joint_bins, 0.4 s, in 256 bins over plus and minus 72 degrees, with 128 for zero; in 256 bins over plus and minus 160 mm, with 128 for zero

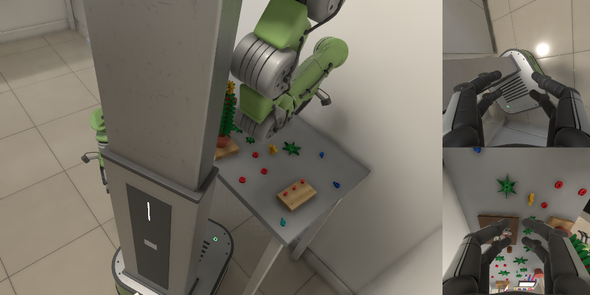R joints 17 -34 37 108 136 143 -50, 332 -222 954, 6 19 -98, -95 32 0, 20, tips 19 -18 147, 18 18 147, -18 17 146, -18 -17 146. L joints 100 -8 -1 47 135 62 -45, -30 273 599, -33 -26 -91, 54 74 -41, 50, tips 18 33 147, 18 -33 147, -18 -33 147, -18 33 147. Torso joints 844. Base. Camera -561 -285 1630, 66 20 -73, 43 -89 13

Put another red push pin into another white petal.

153 132 111 122 138 98 127 40 128 128 128 128 128 128 128 128 128 128 128 128 128 128 128 128 128 128 128 102 128 128 128 128 128 128 128 128 128 128 128 128 128 128 128 128
